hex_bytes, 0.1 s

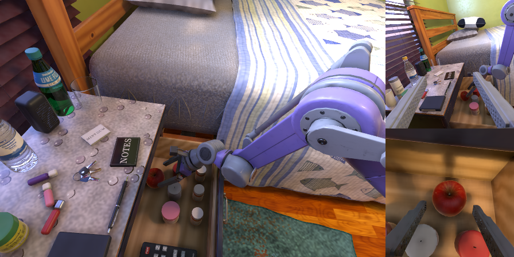R -60 679 378, -65 76 8, 12 0 99, 80. L -16 255 -122, -20 7 98, 97 16 18, 80. Camera 755, 5 74 67, 100 -7 0

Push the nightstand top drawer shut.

7CC80E6E181E7AD7CC000800800800800800800000
